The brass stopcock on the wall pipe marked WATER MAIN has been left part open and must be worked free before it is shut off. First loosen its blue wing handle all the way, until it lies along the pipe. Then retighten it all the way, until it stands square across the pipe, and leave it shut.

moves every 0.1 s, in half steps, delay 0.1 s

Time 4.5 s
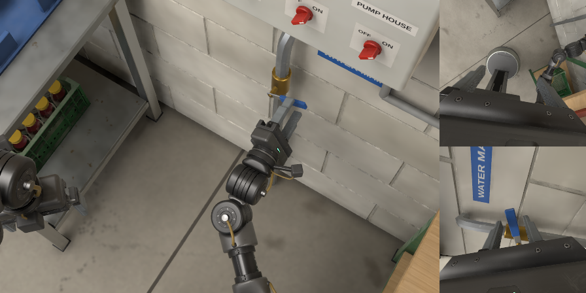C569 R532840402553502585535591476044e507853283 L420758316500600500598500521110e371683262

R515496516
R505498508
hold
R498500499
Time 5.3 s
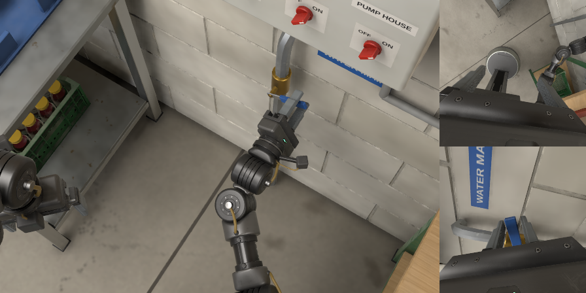C569 R535839406555500584535591477027e507851288 L420758316500600500598500521110e371683262

hold
hold
R502500501
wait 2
R497490503493500491500 L500500500
R492482505487500483500
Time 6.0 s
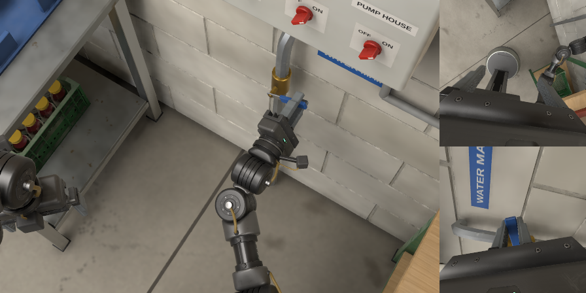C569 R535839406555500584536591477019e507851288 L420758316500600500598500521110e371683262

R486470510480500472500
R480462514477500464500e512482526
R477462515476500461500e513482528
R477464517477500462500
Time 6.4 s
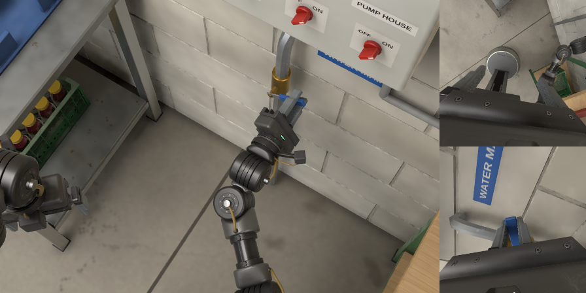C569 R534837407555501584547582468020e508850289 L421758316500600500598500521110e371683262

R474468518479500463500
R472470520479500463500
R469472521479500463500
R468474523479498463500
